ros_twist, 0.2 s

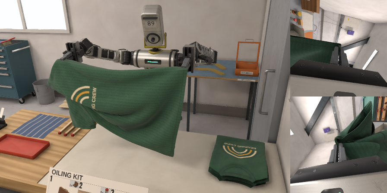R 746 -241 1417, 99 -1 -12, -12 0 -99, 4. L 752 329 1416, 99 -2 -11, 11 0 99, 5. Base. Camera 1728 499 1729, -86 -30 -40, -31 95 -4

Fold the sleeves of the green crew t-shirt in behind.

right_twist: {linear: {x: 0.078, y: 0.003, z: 0.057}, angular: {x: 0.00, y: -0.28, z: -0.01}}
right_gripper: {position: 0.000}
left_twist: {linear: {x: 0.080, y: 0.005, z: 0.051}, angular: {x: -0.01, y: -0.27, z: 0.03}}
left_gripper: {position: 0.007}
cmd_vel: {linear: {x: 0.000, y: 0.000}, angular: {z: 0.00}}
